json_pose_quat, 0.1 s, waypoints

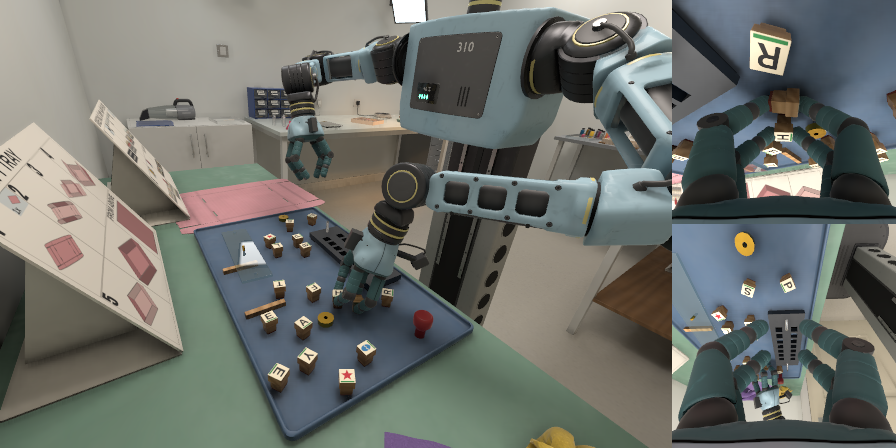R 334 -180 152, 0 34 -94, -100 0 0, 30, tips 19 -23 131, 19 23 131, -19 23 131, -19 -23 131. L 418 134 28, 30 -17 -94, 51 86 0, 22, tips 18 19 130, 19 -19 130, -19 -15 129, -19 15 129. Base. Camera 671 471 374, -49 -75 -44, -85 52 6
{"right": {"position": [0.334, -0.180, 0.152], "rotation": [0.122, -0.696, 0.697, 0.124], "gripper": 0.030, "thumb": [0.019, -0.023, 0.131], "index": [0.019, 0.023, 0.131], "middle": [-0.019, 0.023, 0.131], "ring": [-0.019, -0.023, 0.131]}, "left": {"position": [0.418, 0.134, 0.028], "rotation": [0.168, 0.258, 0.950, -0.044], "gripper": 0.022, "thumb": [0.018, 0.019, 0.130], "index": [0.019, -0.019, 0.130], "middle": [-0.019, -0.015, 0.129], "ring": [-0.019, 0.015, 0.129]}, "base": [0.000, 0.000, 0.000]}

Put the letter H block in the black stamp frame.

{"right": {"position": [0.333, -0.179, 0.152], "index": [0.019, 0.024, 0.131]}, "left": {"position": [0.418, 0.133, 0.029], "rotation": [0.167, 0.254, 0.952, -0.044], "gripper": 0.007, "thumb": [0.018, -0.004, 0.119], "index": [0.019, 0.017, 0.108], "middle": [-0.019, 0.016, 0.110], "ring": [-0.019, -0.015, 0.111]}}
